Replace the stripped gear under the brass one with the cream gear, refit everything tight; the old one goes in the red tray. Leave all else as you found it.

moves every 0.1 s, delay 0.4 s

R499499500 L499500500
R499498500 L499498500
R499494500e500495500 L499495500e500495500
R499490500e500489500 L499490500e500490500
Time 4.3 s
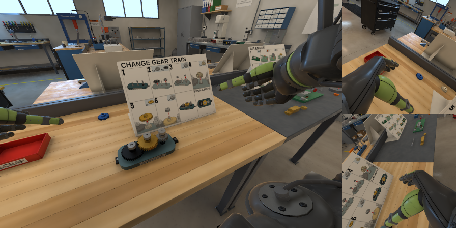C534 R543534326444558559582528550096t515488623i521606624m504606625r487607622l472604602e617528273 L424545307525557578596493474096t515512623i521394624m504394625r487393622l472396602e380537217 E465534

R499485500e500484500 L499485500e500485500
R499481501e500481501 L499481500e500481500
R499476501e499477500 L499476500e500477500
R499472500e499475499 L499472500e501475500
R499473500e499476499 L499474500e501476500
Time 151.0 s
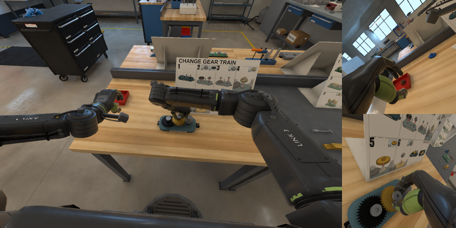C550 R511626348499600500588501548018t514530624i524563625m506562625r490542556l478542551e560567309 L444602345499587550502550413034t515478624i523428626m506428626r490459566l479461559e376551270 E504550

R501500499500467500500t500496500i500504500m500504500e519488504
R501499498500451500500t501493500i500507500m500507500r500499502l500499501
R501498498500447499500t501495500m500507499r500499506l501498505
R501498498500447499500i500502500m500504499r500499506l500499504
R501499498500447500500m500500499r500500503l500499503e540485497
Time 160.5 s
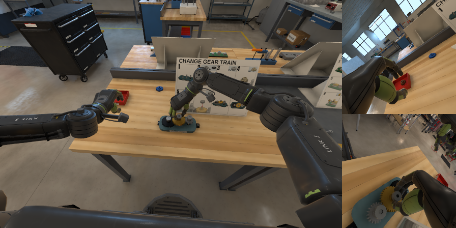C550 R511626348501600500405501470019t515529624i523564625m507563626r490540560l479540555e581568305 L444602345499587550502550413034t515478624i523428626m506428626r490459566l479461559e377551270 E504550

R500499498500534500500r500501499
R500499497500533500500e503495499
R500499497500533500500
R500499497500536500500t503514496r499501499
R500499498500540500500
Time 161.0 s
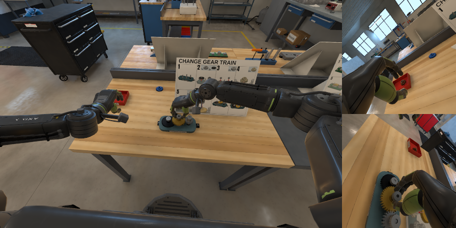C550 R511626348500600499407501537018t514529624i523564625m506562625r490541557l478541552e596561299 L444602345499587550502550413034t515478624i523428626m506428626r490459566l479461559e376551270 E504550

R500499498500543500500
R499499498500548499500e470511513
R499499499500552499500
R499500499500553499500
R499500499500553499500e451511513
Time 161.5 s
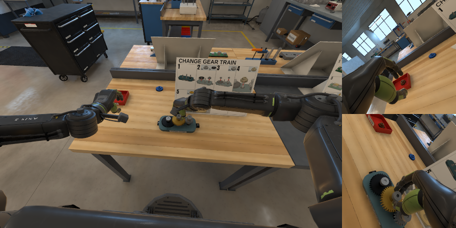C550 R511626348500600499456501590018t514530624i523564625m507563625r490542556l478542551e595562300 L444602345499587550502550413034t515478624i523428626m506428626r490459566l479461559e376551270 E504550

R499500499500554499500
R499500499499554499500e450507507
R500500499499553499500e452491507
R500500499500553499500t504514496r500501500e454484505
R500499500500553499500e455493501
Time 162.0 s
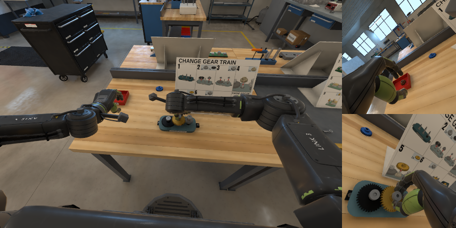C550 R511626348499600500548501588018t514530624i523564625m507563625r490542556l478542551e576568306 L444601345499587550502550413034t515478624i523428626m506428626r490459566l479461559e376551270 E504550

R500499500499547500500t502508498i500496499m499495498e462497498
R500500499500531500500t500501500i500499500m500499500r500499500
R500499499500507500500t500498500i500502500m500502500e492494500
R501499499500477500500t500496500i500504500m501503500
R501499499500456500500t500494500i500506500m500507500r500500501l500499501
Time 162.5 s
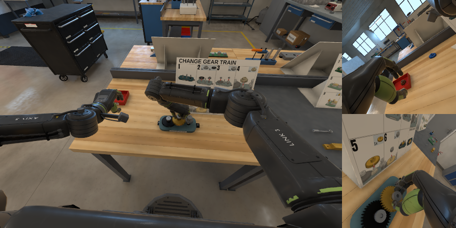C550 R511626348500600500598500519018t515530624i523564625m507563625r490543556l478542551e553566309 L444601345499587550502550413034t515478624i523428626m506428626r490459566l479461559e377551270 E504550

R501499498500448500500t500495500i500505500m500506499r500498503l500498504e534484503
R501499498500447499500t501497500i500502500r500499506l500499503
R501498498500447499500m500501500r500499504l501499505
R501498498500447500500r500500503l501499504e540483496
R501498499500447501500r500500502l501499504
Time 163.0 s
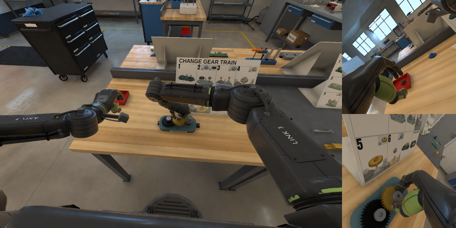C550 R511626348499600500594501535029t514525624i524569625m507569625r490542557l478541552e554562309 L444602345499587550502550413034t515478624i523428626m506428626r490459566l479461559e377551270 E504550

R501498499500448501500r500500502
R501498499501448501500r500500502e542490487
R501499499501449501500r500500502l500500501
R501498499500452500500r500500502e525487489
R501499499500456500500e513481493
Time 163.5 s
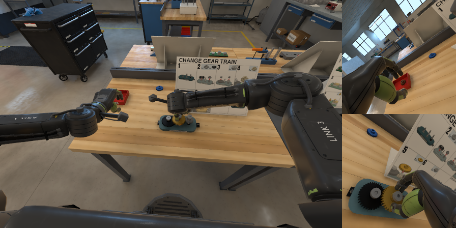C550 R511625348500600499522501598033t515523624i524570625m507571625r490540563l479539558e575553308 L444601345499587550502550413034t515478624i523428626m506428626r490459566l479461559e377551270 E504550

R501498500500464501500
R501497502500472502500
R502499501500475501500
R501498501501476500500
R501499501501475500500e506524499
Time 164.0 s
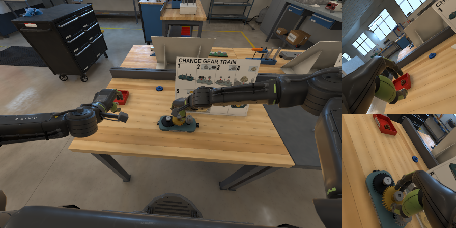C550 R511626347501600499438501578033t515523624i524570625m507571625r490540566l479539560e591547302 L444601345499587550502550413034t515478624i523428626m506428626r490459566l479461559e376552270 E504550

R501499500501473500500e508542498 Le500500501
R502499499500471500500e503546498
R502499499500468500500e493544500
R501500499501460500500e479539505
R501500499501452500500
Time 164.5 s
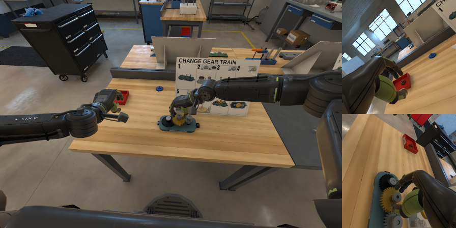C550 R511626348501600500409501542033t515523624i524570625m507571625r490540566l479539560e592547302 L444601345499587550502550413034t515478624i523428626m506428626r490459566l479461559e376551270 E504550

R500500499500448500500
R500499499500449500500t500506500i500495500m500494500
R500499498501464500500t500502500i500499500m500499500
R501498499501482499500t500506499i499498500m500497499r500500499l500500499
R502499499501493499500t500499500i500496500m500495500r500500501l501500500
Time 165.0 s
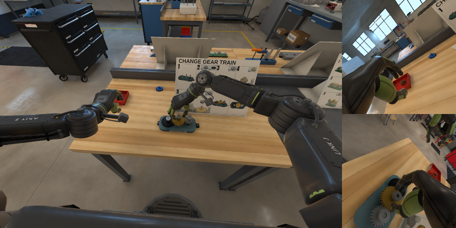C550 R511626348500600500404500471033t515523624i524570625m507571625r490540566l479539560e586568303 L444602345499587550502550413034t515478624i523428626m506428626r490459566l479461559e376552270 E504550

Rt500499500i500496500m500495500
Ri500496500m500496500r500500501
Ri500496500m500496500
Rt500501500i500501500m500499500
Rt501507499i500498499m500498499r500500498l500500499
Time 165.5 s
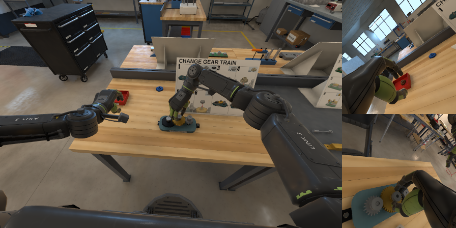C550 R511626348499600500427499432025t515527624i523567625m507567625r490540565l479539559e569568307 L444602345499587550502550413034t515478624i523428626m506428626r490459566l479461559e377551270 E504550

R502499499500501500500t501512497i499496498m499496497r500500497l500500497
R502499499500516500500t501513496i499494498m499494497r500500497e518499498
R502499499500537500500t501511497r500500497l501500497
R502498498500548500500t501511497i499493498m500494498r500500497l501501497
R502498498500551501500r500500497e546497484
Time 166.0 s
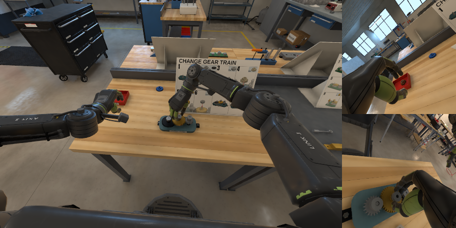C550 R511626348500600500427500432021t515527624i524564625m507563625r490540565l479539559e569568307 L444602345499587550502550413034t515478624i523428626m506428626r490459566l479461559e377551270 E504550

R501498498500547501500r500500497l500500498e536486487
R501498498500540501500r500500497l500500498
R501498498500536501500e515478496
R500498498500534501500
R500498497500533501500r500501498l500501499e507492497
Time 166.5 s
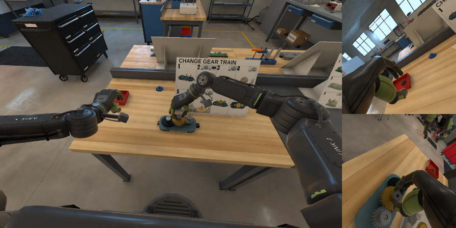C550 R511626348501600500401501488019t514529623i524564625m506562624r490540561l479540555e588568302 L444601345499587550502550413034t515478624i523428626m506428626r490459566l479461559e376551270 E504550

R500498497500533500500
R500499498499535500500
R500499498500538500500t504511498r499501499l500501499
R500499498500541500500
R500499498500546500500
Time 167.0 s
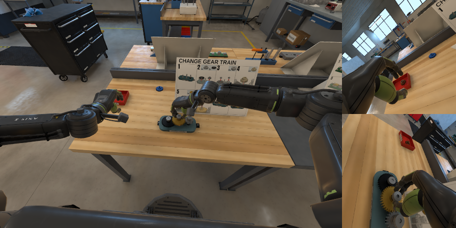C550 R511626348500600500415501553019t514529623i524563625m506563625r490540558l479540552e596559299 L444602345499587550502550413034t515478624i523428626m506428626r490459566l479461559e376551270 E504550

R500499498500551500500t503511497r500502499
R499500498500553500500
R499500498500554499500e453512514
R499500499500553499500
R499500499500553499500e450511508
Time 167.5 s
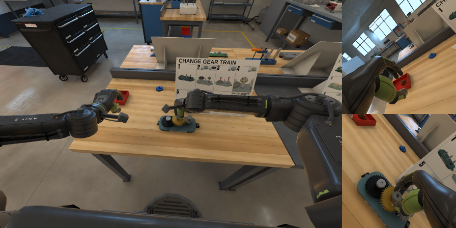C550 R511626348500600499472501596019t515529624i524563625m506563625r490541556l478541551e591563301 L444602345499587550502550413034t515478624i523428626m506428626r490459566l479461559e376551270 E504550

R499500498499554500500e451499507
R500500498499554500500e452485507
R500500499500553499500e454489503
R500500499500552499500t502510498i499494499m500495499e457496499
R500499499499539500500t501504499i499498499m500498499e468497498
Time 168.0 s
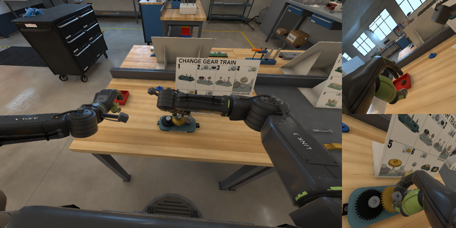C550 R511626348499600500571501570018t514529624i524563625m506562624r490543556l478542551e569570307 L444601345499587550502550413034t515478624i523428626m506428626r490459566l479461559e376552270 E504550

R500499499499521500500t500499500i500501500m500501500
R500500499500491500500t500497500i500503500m500502500e503494501
R500500498501464501500t500495500i500505500m500504500
R501498498500451500500t500496500i500504500
R501498498500448500500i500502500e535483502
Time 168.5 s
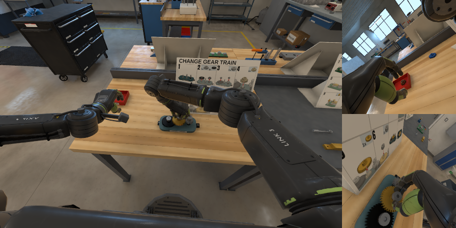C550 R511626348500600500600500494020t514528624i524563625m506563625r490543556l478542551e549566308 L444602345499587550502550413034t515478624i523428626m506428626r490459566l479461559e377551270 E504550

R500499498500447500500t501499500i500501500m500503500r500498504l500500502
R501499498500447500500i500502500r500499504l500499503
R501498498500448500500m500503500r500498507l501497504e542486494
R501498499501448500500i500502501l501498505
R501498499500448501500r500500503l500500503e542489489
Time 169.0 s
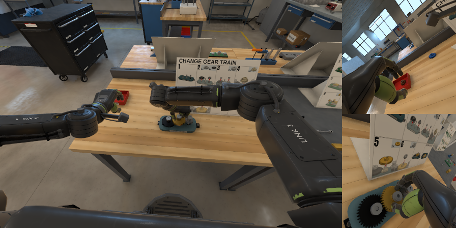C550 R511626348500600500579500562029t514524624i524568625m506567625r490543556l478542551e560560309 L444601345499587550502550413034t515478624i523428626m506428626r490459566l479461559e377551270 E504550

R501498499500448501500r500500502l500500503e538487487
R501498499501451501500r500500502
R501499499500454501500e521485490
R502498500500460501500r500500502l500500501
R501497501500468501500e501483498
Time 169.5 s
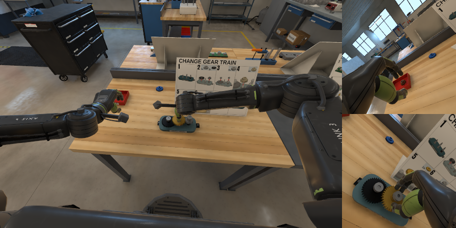C550 R511626348501600499492501600032t515523624i524571626m506571625r490541563l478540557e582553306 L444602345499587550502550413034t515478624i523428626m506428626r490459566l479461559e376552270 E504550

R501498501500474501500
R501498502501477501500
R501499501501477500500e505514499
R501499500501474500500e509534498
R502499499500471500500e506545498
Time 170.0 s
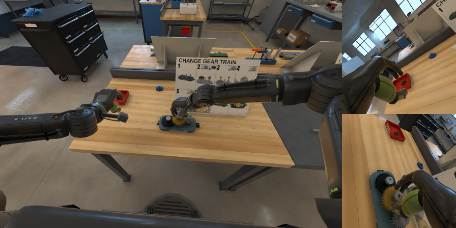C550 R511626347501600499427501568032t515523624i524571626m506571625r490541566l478539559e591544302 L444601345499587550502550413034t515478624i523428626m506428626r490459566l479461559e376552270 E504550

R503500499500470500500e499545499
R501499499501466500500e489542501
R500500499501457500500
R501499499501450500500
R500499499500447500500
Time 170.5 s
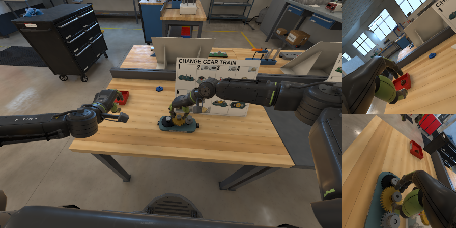C550 R511626348500600499404501527032t515523624i524571626m506571625r490541566l478539559e594555301 L444602345499587550502550413034t515478624i523428626m506428626r490459566l479461559e376552270 E504550

R500499499500454499500t500509501i500494500m500490501
R500499499501471499500t500510501
R501498499501487499500t500504500i500494500m500495500
Rt500499499i500494499m500498499
Rt500507498i499497499m500496498r500500499
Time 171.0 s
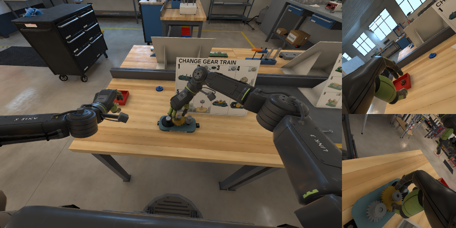C550 R511626348499600499416499446032t515523624i524571626m506571625r490541566l478539559e578568305 L444602345499587550502550413034t515478624i523428626m506428626r490459566l479461559e376551270 E504550

R501499499t501514497i499496499m500494498r500500497l501500498
R501499499500500500500i499497499
Rt501512497r500500497l501501497
Ri499496499m500494498r500500497
Rr500500497l501500498
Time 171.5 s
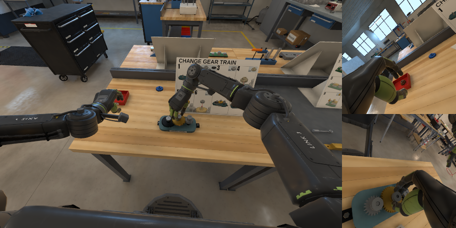C550 R511626348500600499427499432021t515527624i524563625m506563625r490541566l478539559e569568307 L444601345499587550502550413034t515478624i523428626m506428626r490459566l479461559e376551270 E504550

R501499498500502500500r500500497l500500498
R501499499501520500500
R501499499501540500500r500500497l500500498e546502489
R502499498500550501500
R502499498500550501500t501513496i500495498m499493497r500501497l500501498e544494485
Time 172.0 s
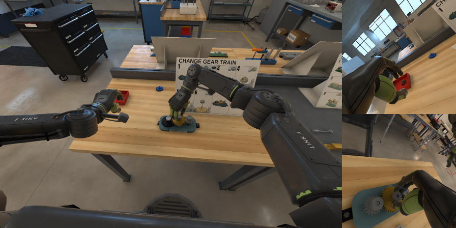C550 R511626348500600499427499432019t515529625i523564625m506563626r490541561l479540555e568568307 L444602345499587550502550413034t515478624i523428626m506428626r490459566l479461559e376551270 E504550

R501499498499545501500t501515496i499494498e533483489
R500499499500539501500m500491497l500501499
R500499499500535500500t502515496r499501499l500501499
R500499498500534500500m500492497
R500499498499533501500e506495497
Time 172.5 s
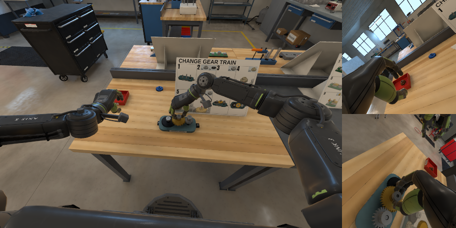C550 R511626348501600500400501500018t514530624i524564625m506563626r490541557l479540552e588567302 L444602345499587550502550413034t515478624i523428626m506428626r490459566l479461559e376551270 E504550

R500499498499533501500
R500500498500535500500
R500499498500539499500
R500499498500543500500
R500500498500547500500
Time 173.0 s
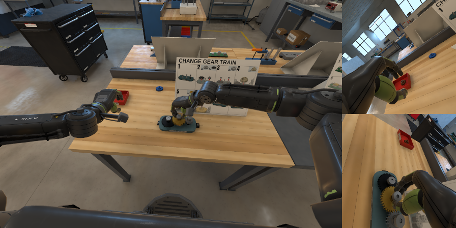C550 R511626348500600499420500560018t514530624i523563625m506563626r490542556l478542551e596558299 L444601345499587550502550413034t515478624i523428626m506428626r490459566l479461559e376551270 E504550

R500500499499551500500t504515496m500491496r500501500
R500500499499553500500e456513515
R500500499499554499500
R500500499499554499500
R500500499499554499500e449510508
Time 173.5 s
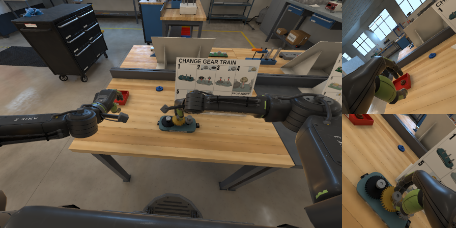C550 R511626348499600500485500599018t513530624i523564625m506563626r490542556l478542551e591564302 L444602345499587550502550413034t515478624i523428626m506428626r490459566l479461559e376551270 E504550

R500501499499554499500e449494508
R500501499499554499500e452484506
R500500499499554499500e453492502
R500500499499551500500t503511497i500496499m499493498e459497499
R500500499499536500500t501504499i500499499m500497499
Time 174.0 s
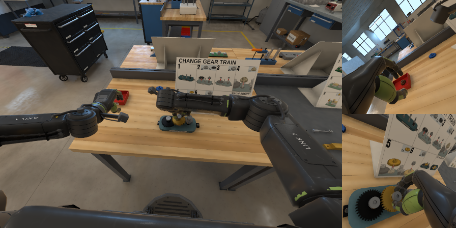C550 R511626348499600500567501574018t514530625i523563625m506563625r490543556l478542551e568570307 L444601345499587550502550413034t515478624i523428626m506428626r490459566l479461559e376551270 E504550

Rt500499500i500501500m500501500e485496499
R501500499499485500500t501496500i500503500m501503500
R501499498499461500500t501495500i500505500m500504500
R501499497499450500500t501493500i500507500m500506499r500499502l501498502e535485503
R501498497500447500500t501496500i500504500r500498506l501497503
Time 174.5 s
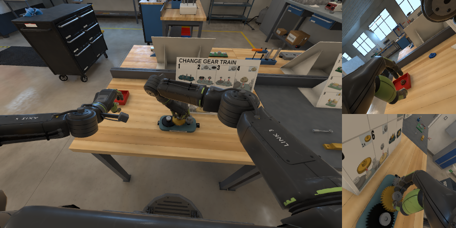C550 R511626348500600500600500493019t513530624i524564625m506564626r490543556l478542551e548566308 L444601345499587550502550413034t515478624i523428626m506428626r490459566l479461559e377551270 E504550

R501499497500447500500m500502500r500499504l500498505
R501499497500448500500e539483497
R501498498500448500500r500500502l501500503
R501498498500448500500l501500502
R501498499500447501500r500500502e542489488
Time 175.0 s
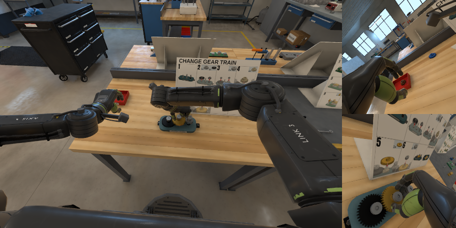C550 R511626348500600500576500565033t515523624i524571625m506572625r490541560l479539554e561560309 L444602345499587550502550413034t515478624i523428626m506428626r490459566l479461559e377551270 E504550

R501499499500448501500r500500502l500500502
R501498500501451501500r500500502e529489488
R501500499500454501500r500500502e518482491
R501498500500461501500
R501497501500470501500r500499501
